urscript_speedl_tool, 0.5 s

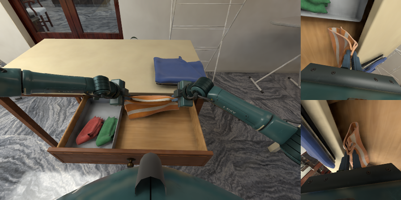R 121 473 471, -30 79 54, -1 56 -83, 10. L -115 472 480, 30 79 54, 1 -57 82, 6. Base. Head 0 46. Camera 638, 0 72 70, 100 0 0

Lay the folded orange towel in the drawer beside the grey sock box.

speedl(in_tool([0.000, 0.104, -0.001, -0.11, 0.00, 0.04]), a=5) # right
rq_move(240) # right
speedl(in_tool([-0.001, -0.104, -0.001, 0.10, 0.01, -0.03]), a=5) # left
rq_move(245) # left
set_base([0.000, 0.000, 0.000])
set_head([0.00, 0.00])
